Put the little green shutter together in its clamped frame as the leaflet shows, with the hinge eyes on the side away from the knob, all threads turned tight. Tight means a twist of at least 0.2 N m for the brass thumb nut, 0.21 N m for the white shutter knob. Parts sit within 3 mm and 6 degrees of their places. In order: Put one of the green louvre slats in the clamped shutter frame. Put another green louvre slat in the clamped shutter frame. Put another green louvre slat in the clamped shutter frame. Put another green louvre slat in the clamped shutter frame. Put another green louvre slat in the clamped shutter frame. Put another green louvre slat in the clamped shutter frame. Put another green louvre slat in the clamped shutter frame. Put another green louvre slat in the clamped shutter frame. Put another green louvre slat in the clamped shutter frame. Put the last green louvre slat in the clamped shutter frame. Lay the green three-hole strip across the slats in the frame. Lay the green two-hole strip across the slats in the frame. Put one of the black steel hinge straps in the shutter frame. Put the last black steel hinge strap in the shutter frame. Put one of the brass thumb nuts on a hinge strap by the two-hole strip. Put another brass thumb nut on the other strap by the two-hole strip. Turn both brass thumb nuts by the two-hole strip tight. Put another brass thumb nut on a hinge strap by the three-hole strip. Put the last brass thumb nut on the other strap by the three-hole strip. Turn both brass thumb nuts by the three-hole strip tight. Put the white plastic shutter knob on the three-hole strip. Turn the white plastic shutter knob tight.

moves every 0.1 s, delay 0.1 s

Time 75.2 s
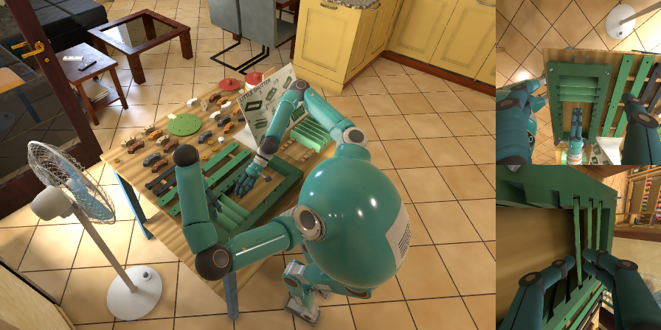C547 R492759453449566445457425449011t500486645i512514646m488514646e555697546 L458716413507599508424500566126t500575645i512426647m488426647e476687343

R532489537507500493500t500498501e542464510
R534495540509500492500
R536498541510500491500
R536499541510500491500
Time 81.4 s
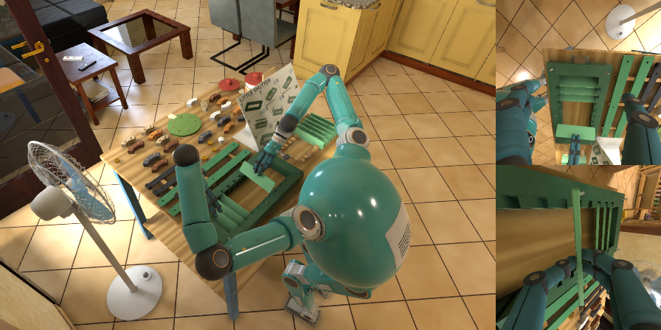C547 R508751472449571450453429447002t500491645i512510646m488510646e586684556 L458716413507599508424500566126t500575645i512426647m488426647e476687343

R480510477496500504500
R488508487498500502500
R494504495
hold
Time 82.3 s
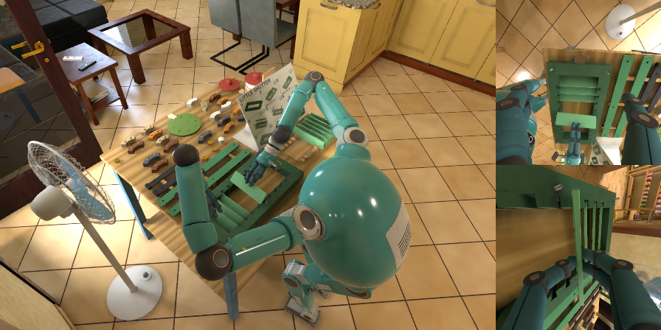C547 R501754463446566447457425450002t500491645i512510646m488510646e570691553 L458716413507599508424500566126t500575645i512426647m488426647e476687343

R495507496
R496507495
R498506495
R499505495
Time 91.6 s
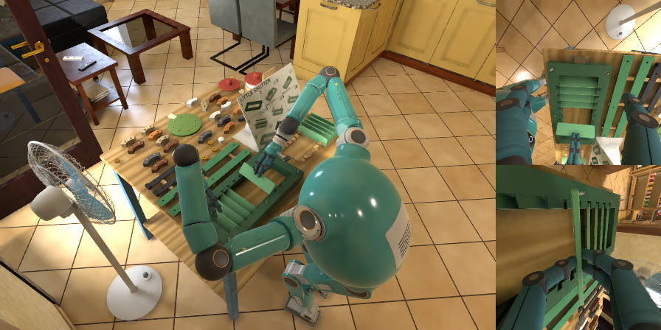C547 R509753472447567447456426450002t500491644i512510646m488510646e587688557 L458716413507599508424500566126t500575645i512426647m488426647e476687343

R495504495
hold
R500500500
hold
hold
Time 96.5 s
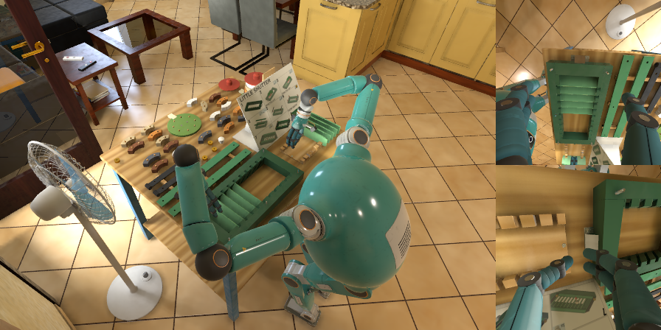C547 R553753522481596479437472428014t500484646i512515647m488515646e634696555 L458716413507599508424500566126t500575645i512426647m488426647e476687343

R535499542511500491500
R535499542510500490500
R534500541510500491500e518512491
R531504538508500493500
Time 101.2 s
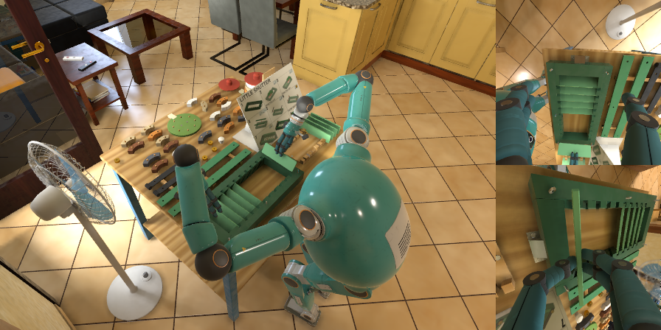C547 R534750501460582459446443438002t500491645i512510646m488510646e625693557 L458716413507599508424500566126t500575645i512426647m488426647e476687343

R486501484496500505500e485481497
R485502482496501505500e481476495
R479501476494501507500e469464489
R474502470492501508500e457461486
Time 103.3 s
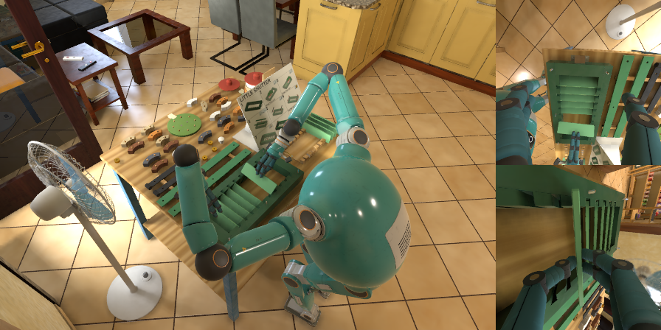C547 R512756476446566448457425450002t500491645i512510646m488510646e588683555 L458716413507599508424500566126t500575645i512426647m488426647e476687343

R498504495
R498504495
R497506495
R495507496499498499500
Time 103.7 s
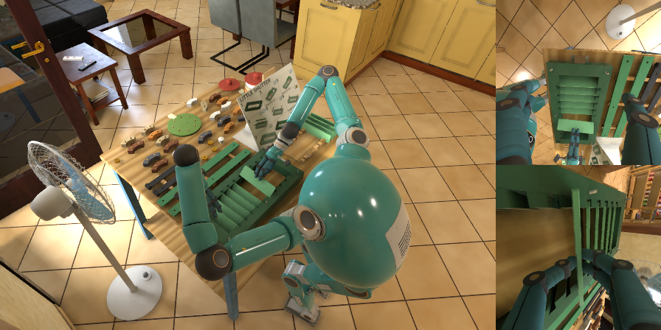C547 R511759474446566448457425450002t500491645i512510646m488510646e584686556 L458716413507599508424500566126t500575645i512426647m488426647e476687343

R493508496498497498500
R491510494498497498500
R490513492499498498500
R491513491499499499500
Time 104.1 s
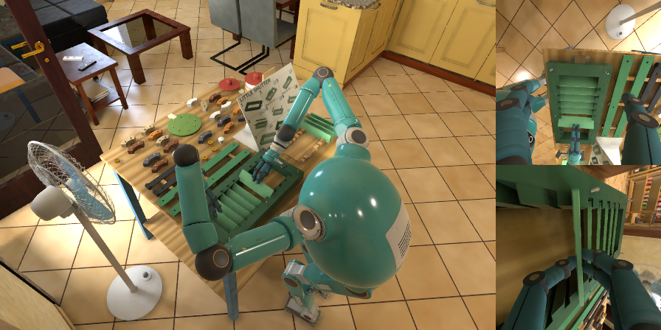C547 R508762471449566445457425450002t500491645i512510646m488510646e579688555 L458716413507599508424500566126t500575645i512426647m488426647e476687343

R492512491
R494510493
R495507495
hold
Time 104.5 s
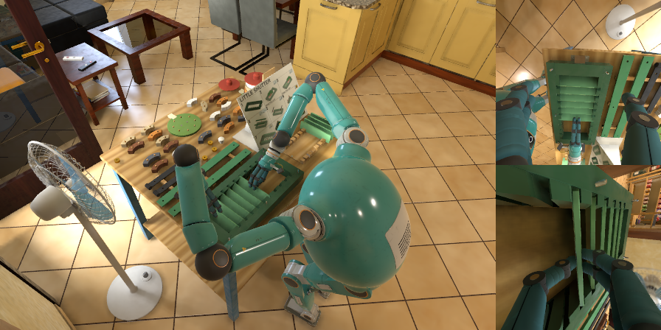C547 R504767468450566444457425450002t500491645i512510646m488510646e572694555 L458716413507599508424500566126t500575645i512426647m488426647e476687343

hold
R500500500
hold
hold
Rt500512494i500489495m500489495
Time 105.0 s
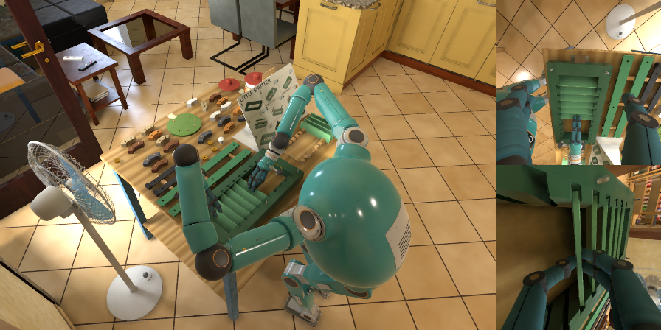C547 R504768467450566444457425450002t500491645i512510646m488510646e571696555 L458716413507599508424500566126t500575645i512426647m488426647e476687343

Rt500501500i500499500m500499500
Rt500499500i500501500m500501500
R501500500t500498500i500503500m500503500
R503496503t500497499i500503499m500503499
R506491507
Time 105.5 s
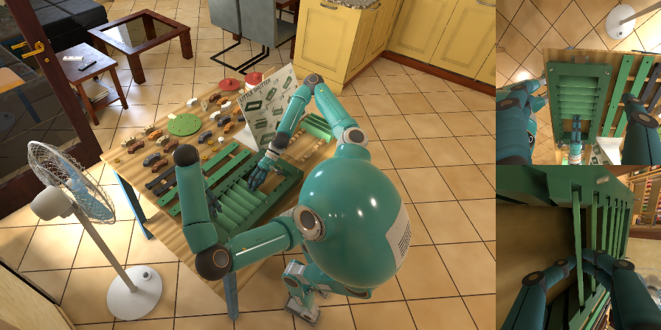C547 R504768467450566444457425450007t500489645i512512647m488512646e571696555 L458716413507599508424500566126t500575645i512426647m488426647e476687343

R512482514501500500500i500501500m500501500
R516476518t500498501
R515481516501500499500t500498501i500501501
R511490510501499498500
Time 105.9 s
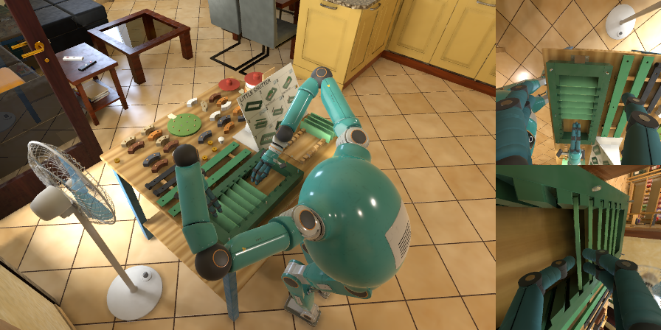C547 R509761472450566444457425450011t500486645i512514646m488514646e580684554 L458716413507599508424500566126t500575645i512426647m488426647e476687343

R509495508501499498500t500499500m500501500
R505495508502501499500t500499500e508482491
R506495509502501499500m500501501e522523520
R509495511502500498500e528537528
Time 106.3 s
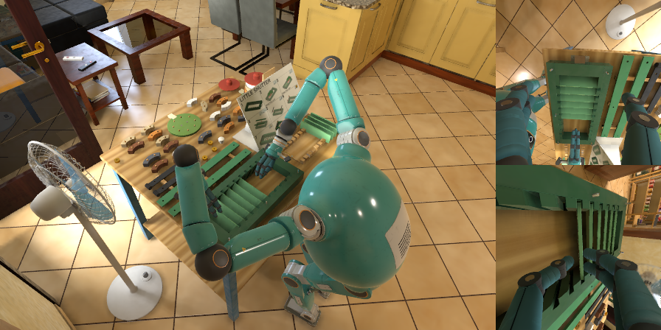C547 R512757476451568445456427449013t500485645i512515647m488515646e584671548 L458716413507599508424500566126t500575645i512426647m488426647e476687343

R512495515502500498500e529526518
R519496523505500496500e537518512
R529497533508500493500e548515509
R534498538509499492500
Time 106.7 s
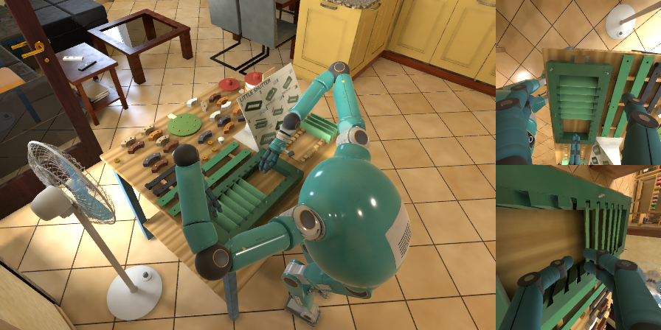C547 R518756484454572449452431446014t500484645i512515647m488515647e598683557 L458716413507599508424500566126t500575645i512426647m488426647e476687343

R535498539509499492500
R535498539510500491500
R534498540510500491500
R533498540510500491500
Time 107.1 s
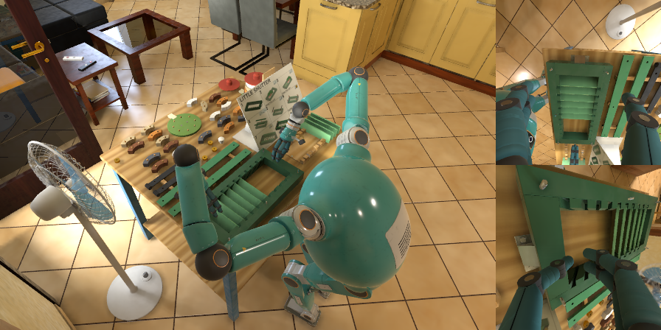C547 R534755501463583459445445437014t500484645i512515647m488515647e620690558 L458716413507599508424500566126t500575645i512426647m488426647e476687343

R534498540510500491500
R534498541511500491500
R533498541511500491500
R533499541510500491500
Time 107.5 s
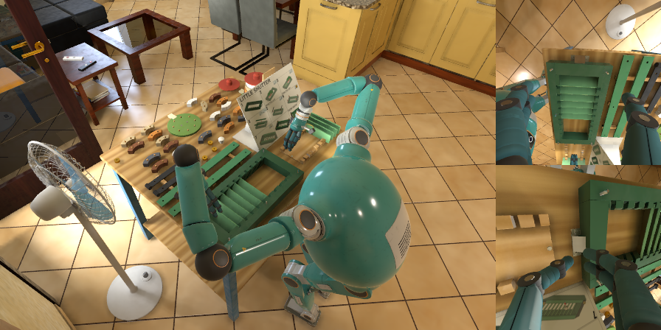C547 R549754518475592471440461430014t500484645i512515647m488515647e636697554 L458716413507599508424500566126t500575645i512426647m488426647e476687343

R534499541510501491500
R534499541511501491500
R533498541511500491500
R533499540510500491500
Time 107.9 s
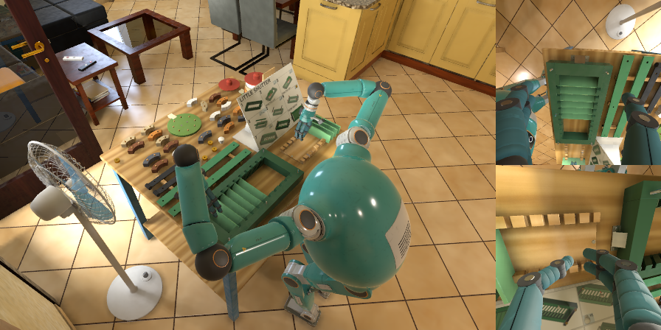C547 R565753535486598485436479426014t500484645i512515647m488515647e647703550 L458716413507599508424500566126t500575645i512426647m488426647e476687343

R533500540510501492500
R530504537508501494500
R526508532506500495500e513509491
R518510524504500497500
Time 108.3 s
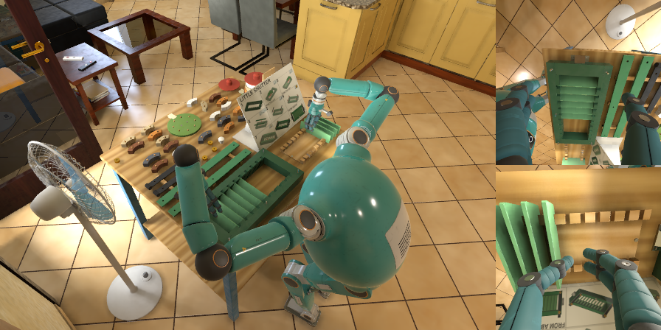C547 R579754552497600496435495424014t500484645i512515647m488515647e654706545 L458716413507599508424500566126t500575645i512426647m488426647e476687343

R510509515
R505505506
hold
hold
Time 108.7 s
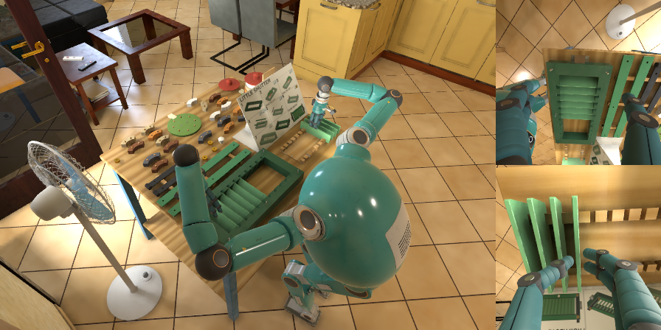C547 R585757559500600499435499424014t500484645i512515647m488515647e657708542 L458716413507599508424500566126t500575645i512426647m488426647e476687343

hold
hold
R499504500
R499508500
R500512500
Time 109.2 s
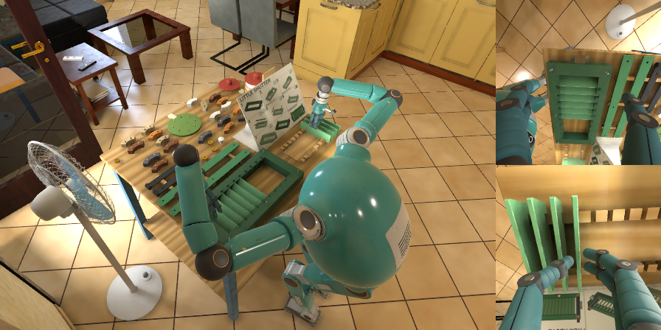C547 R585758559500600500435500424014t500484645i512515647m488515647e657708543 L458716413507599508424500566126t500575645i512426647m488426647e476687343

R500514500
R500512500
R500508500t500504500i500495500m500495500
Rt500505500m500494500
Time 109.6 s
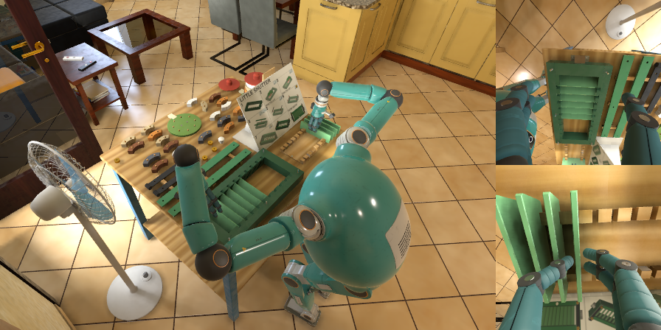C547 R585763559500600500435500424014t500484645i512515647m488515647e657707542 L458716413507599508424500566126t500575645i512426647m488426647e476687343

Rt500505500i500494500m500494500
Rt500505500i500494500m500494500
Rt500501499i500498499m500498499
Rt500511495i500492496m500491496
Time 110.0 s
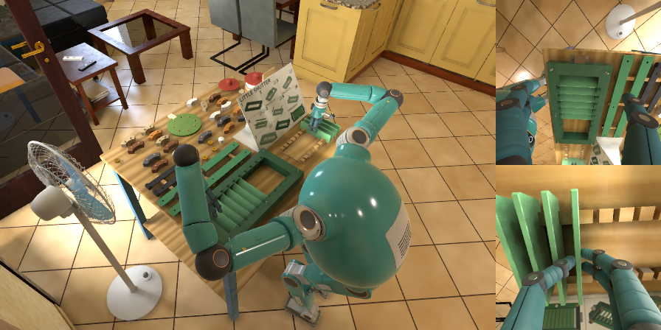C547 R585764559500600500435500424005t500488646i512510647m488510648e658707542 L458716413507599508424500566126t500575645i512426647m488426647e476687343

Rt500521489i500485492m500484492
Rt500527484i500480489m500479489
Ri500480490
R500499500
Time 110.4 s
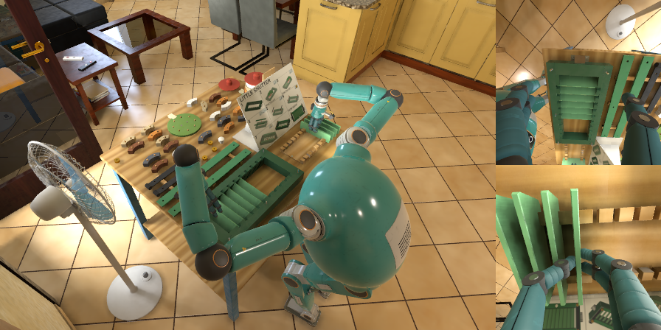C547 R585764559500600500435500424002t500490645i512509646m488509647e658707542 L458716413507599508424500566126t500575645i512426647m488426647e476687343

R500493500
R499485499
R497472496e496501504
R493464491499500501500e492496506
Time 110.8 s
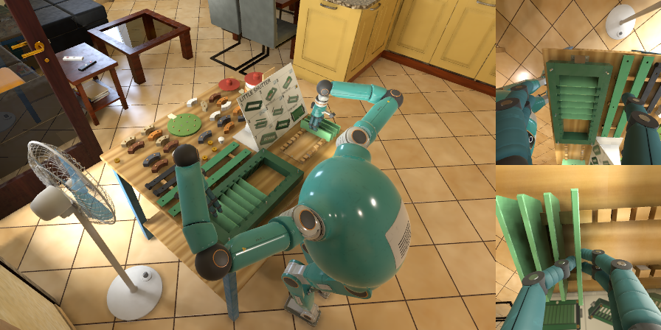C547 R585761559500600500435500424002t500490645i512509646m488509647e657707542 L458716413507599508424500566126t500575645i512426647m488426647e476687343

R484469481497500503500e490490507
R475480472494500505500
R469491464491500508500
R466499460489500510500
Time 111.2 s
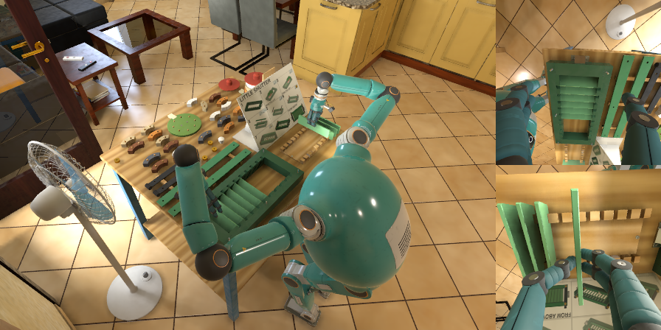C547 R578748551495600496435494425002t500490645i512509646m488509647e653704545 L458716413507599508424500566126t500575645i512426647m488426647e476687343

R464502459488501511500
R464502458488501512500
R464503458488500512500
R464503458488500512500
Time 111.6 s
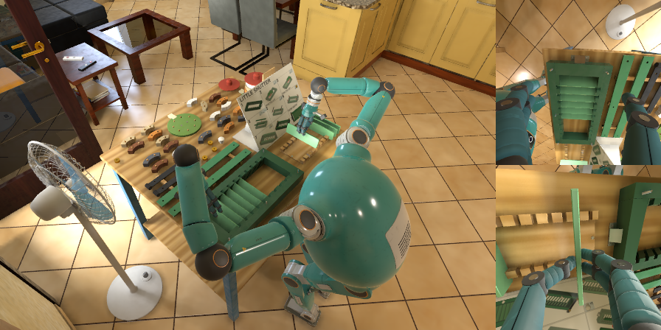C547 R562748533480596480437472428002t500490645i512509646m488509647e648701549 L458716413507599508424500566126t500575645i512426647m488426647e476687343

R463503458488501511500
R464503458488501511500
R464503458489500512500
R465503460489500512500
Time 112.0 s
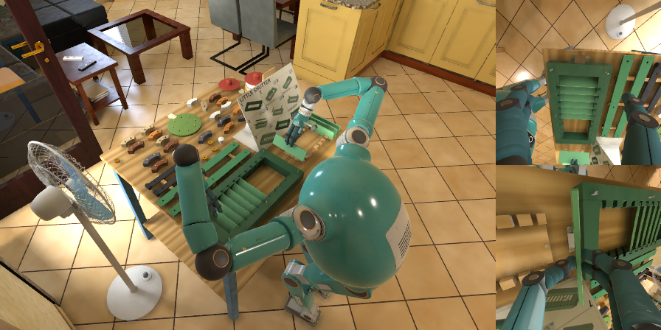C547 R546749514465587465442450435002t500490645i512509646m488509647e639697553 L458716413507599508424500566126t500575645i512426647m488426647e476687343

R472502469491500509500e476490507
R481502479493500507500e481485501
R484501482495500506500e483479499
R484501482495501505500e480475498
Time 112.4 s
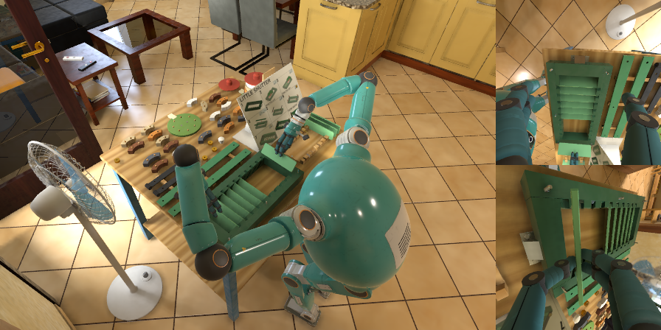C547 R534750501455577454450436442002t500490645i512509646m488509647e628693556 L458716413507599508424500566126t500575645i512426647m488426647e476687343

R485501484496501505500e479475496
R480505479495500505500e465470495
R475510471494500505500e445460489
R478511475496500504500e446464485
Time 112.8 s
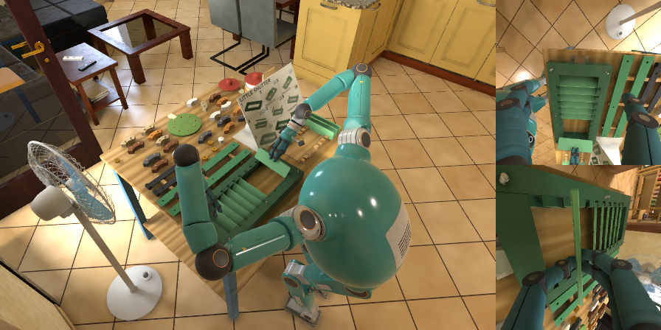C547 R526751492449569449455428447002t500490645i512509646m488509647e616681555 L458716413507599508424500566126t500575645i512426647m488426647e476687343

R486508483e462477487
R494505492
R499502497
hold
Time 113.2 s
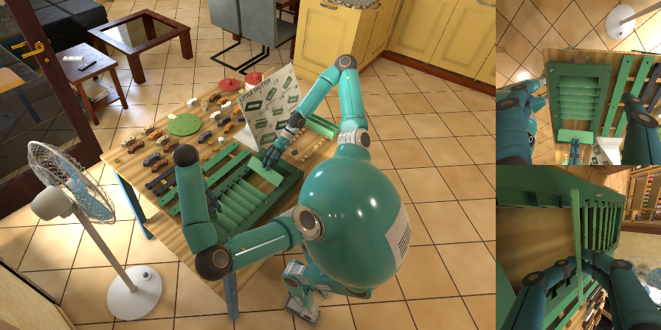C547 R519754484447566447457425450002t500490645i512509646m488509647e599670550 L458716413507599508424500566126t500575645i512426647m488426647e476687343

hold
hold
R499501500500501500500
R499502499
hold
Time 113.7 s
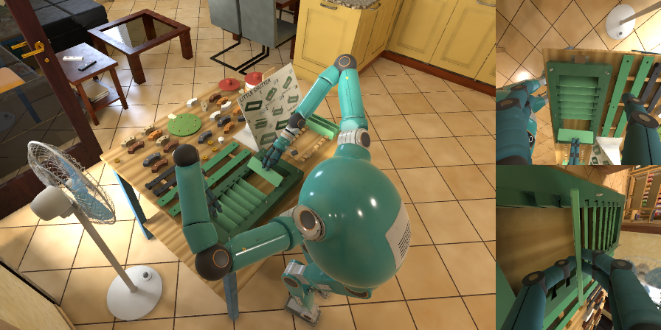C547 R519754484446566447457425450002t500490645i512509646m488509647e598669549 L458716413507599508424500566126t500575645i512426647m488426647e476687343

hold
R500500500t500524487i500479490m500478489
hold
R499500501
R498500502 L499500502 B499501500
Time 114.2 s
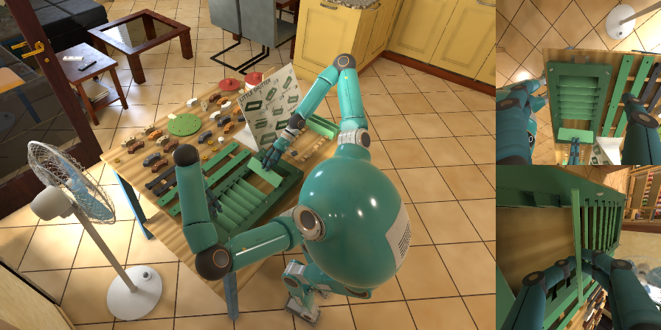C547 R519755484446566448457425450002t500490645i512509646m488509647e597668549 L458716413507599508424500566126t500575645i512426647m488426647e476687343

R497500505e506512508 L498500505 B496503499
R496500507e509517512 L496500507 B493504499
R495499509e508518511 L496500508 B491505499
R495499509500499500500e508516510 L496500509 B490506499
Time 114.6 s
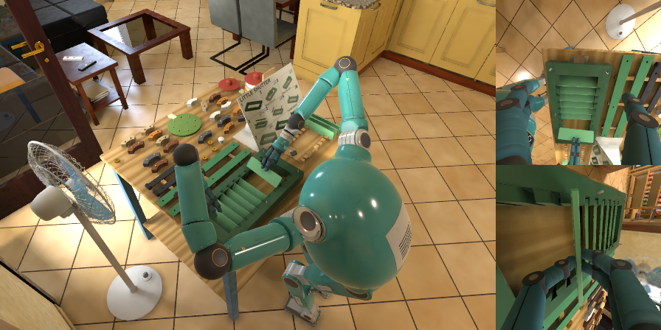C547 R518755484446566448457425450002t500490645i512509646m488509647e600673550 L458716414507599508425500566126t500575645i512426647m488426647e476687343

R495500510 L495500509 B490506499
R496500509 L495500507 B491505499
R497500507 L497500506 B494504499
R498500504 L499500504 B497502500
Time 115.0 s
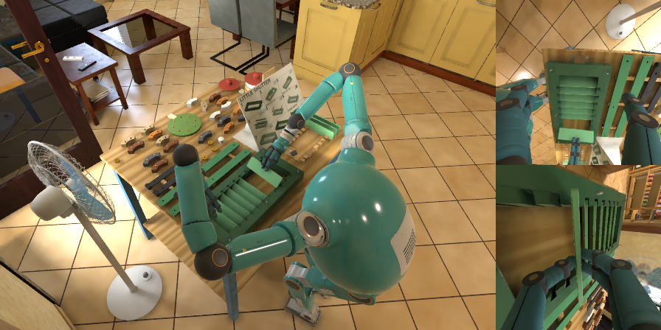C547 R519755484446566447457425450002t500490645i512509646m488509647e606679549 L458716413507599508425500566126t500575645i512426647m488426647e476686342

hold
L499500501
hold
hold
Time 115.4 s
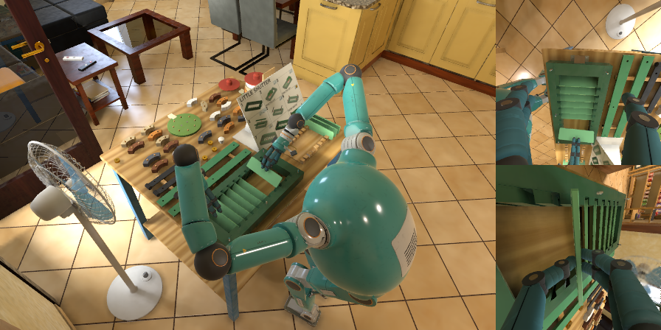C547 R518755484446566447457425450002t500490645i512509646m488509647e606680549 L458716413507599508425500566126t500575645i512426647m488426647e476685342

hold
R500501498
R500503496501500500500
R498505494e489492496
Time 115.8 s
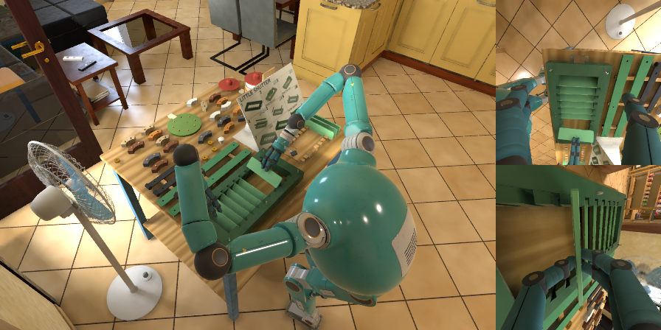C547 R518755484446566448457425450002t500490645i512509646m488509647e606680548 L458716413507599508425500566126t500575645i512426647m488426647e476685342

R497506494e487495497
R498506495e488494496
R499505495e488490494
R498505495e487490493
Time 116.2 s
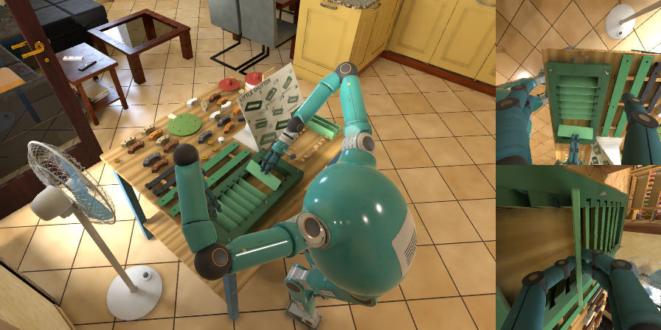C547 R518758481446566448457425449002t500490645i512509647m488509647e601677547 L458716413507599508425500566126t500575645i512426647m488426647e476685342

R496505495e487494495
R495507495499499498500e489508503
R493508496498497497500
R492511494498497498500
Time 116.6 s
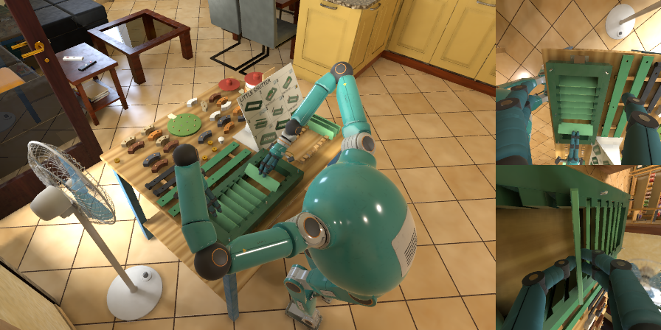C547 R515760479448567447456426450002t500490645i512509646m488509647e596676545 L458716413507599508425500566126t500575645i512426647m488426647e476685342

R491513492499498499500
R490513490
R491513491
R494510494
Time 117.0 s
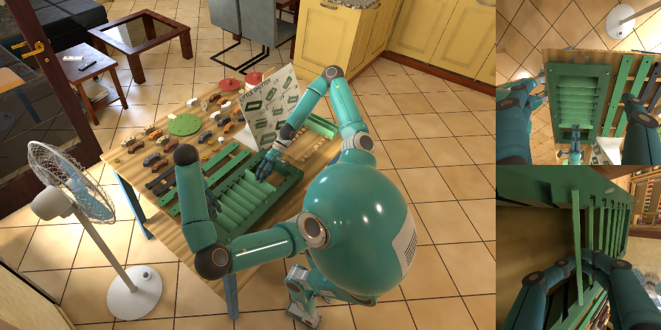C547 R512766475451567444456426449002t500490645i512509646m488509647e587680546 L458716413507599508425500566126t500575645i512426647m488426647e476685342

R496506496
R498503498
hold
hold
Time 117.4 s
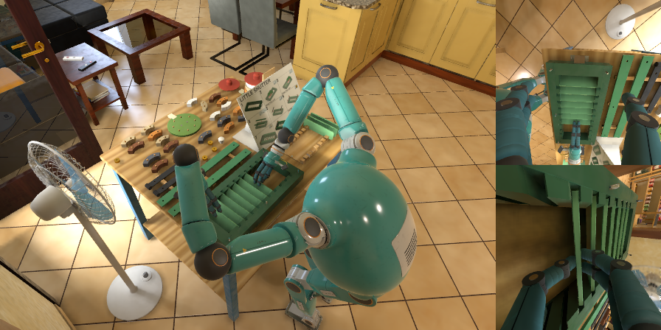C547 R510768474450567444457425449002t500490645i512509646m488509647e580678542 L458716413507599508425500566126t500575645i512426647m488426647e476685342

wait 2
Rt500513494i500489495m500489495
Rt500499500i500499500m500499500
Rt500499500i500501500m500501500
R500500500t500498500i500503500m500503500
R502497503t500497500i500504500m500504500
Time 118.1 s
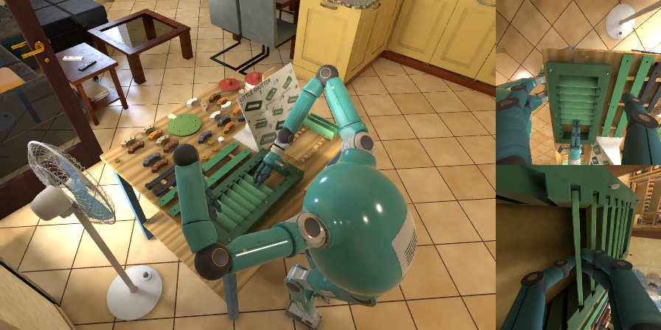C547 R510768474450567444457426449005t500488645i512510647m488510647e580677542 L458716413507599508425500566126t500575645i512426647m488426647e476685342

R506491507
R512482513i500503500m500503500
R517475519500500499500t500499500e553521521
R523475526502500498500t500499500e559516515
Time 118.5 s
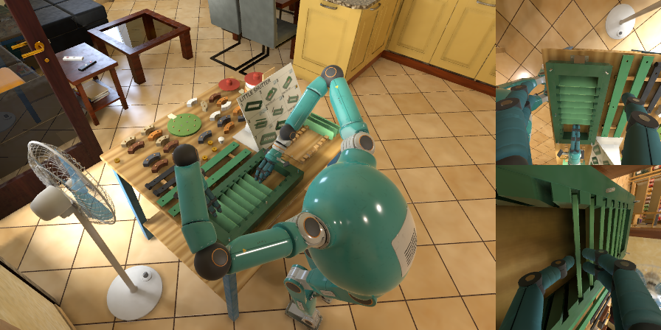C547 R513764477450567445456426449012t500485645i512514647m488514647e590681547 L458716413507599508425500566126t500575645i512426647m488426647e476685342

R527479530504499496500e557515509
R530487534506499494500t500499500e552516504
R533495537509500492500
R534498538510500492500
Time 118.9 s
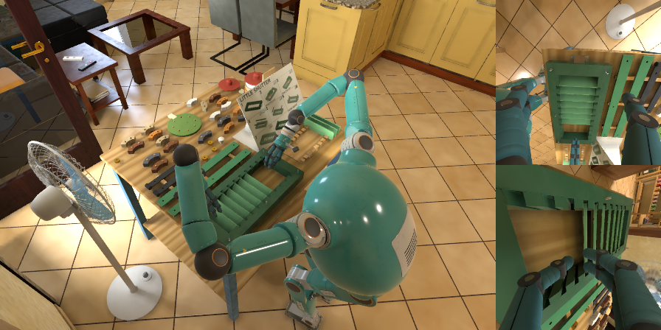C547 R524755490454572448453431445014t500484645i512515647m488515647e614688552 L458716413507599508425500566126t500575645i512426647m488426647e476685342

R533498539509500491500
R533498540509500491500
R533499540510500491500
R534499539510500491500
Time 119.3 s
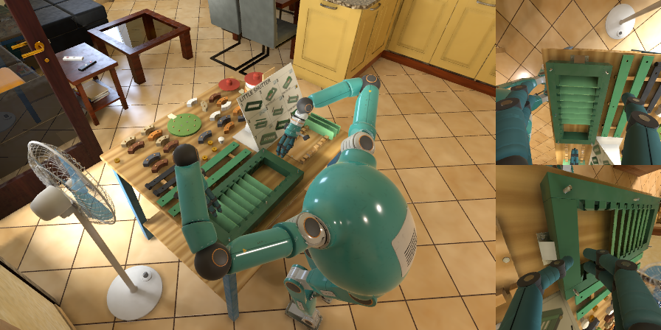C547 R540754507464584459445445437014t500484645i512515647m488515647e632694549 L458716413507599508425500566126t500575645i512426647m488426647e476685342

R534498539510500491500
R533498540510500491500
R533499540510500491500
R533499540510500491500
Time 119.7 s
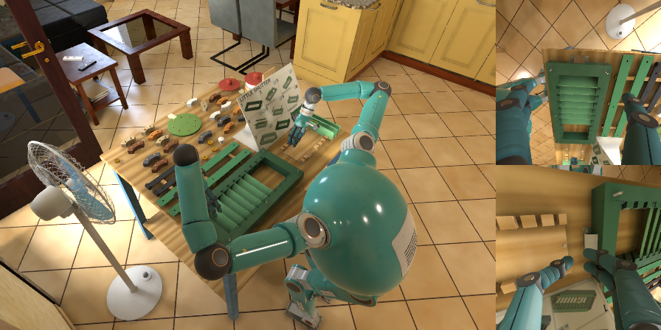C547 R555754524475592471439462430014t500484645i512515647m488515647e644700546 L458716413507599508425500566126t500575645i512426647m488426647e476685342

R533499540511500491500
R533499540511500491500
R533499540510500491500e511508494
R533499539510500492500
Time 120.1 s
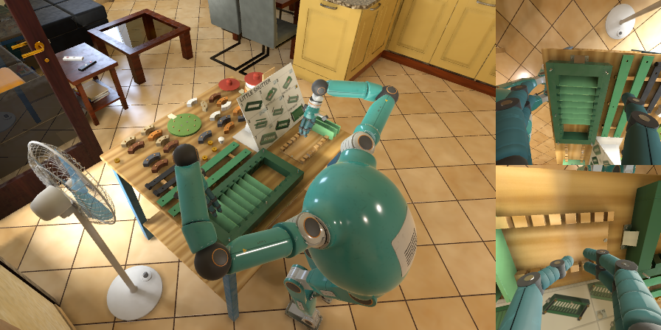C547 R570753541487598485436480426014t500484645i512515647m488515647e652703542 L458716413507599508425500566126t500575645i512426647m488426647e476685342

R532500539510500492500
R529504536508500493500
R525508530505500495500
R518510522e507505495
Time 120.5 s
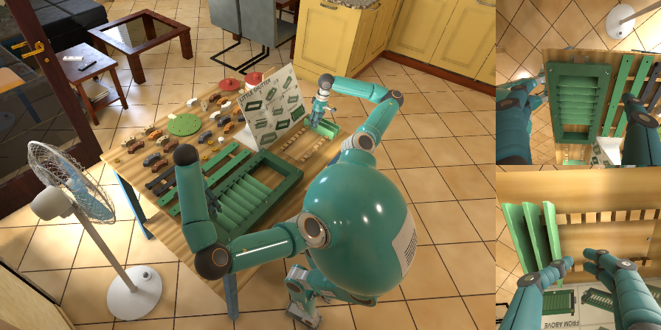C547 R585753558498600498435497424014t500484645i512515647m488515647e657706538 L458716413507599508425500566126t500575645i512426647m488426647e476685342

R510509514e505505497
R504505506
hold
R500500500501500500500
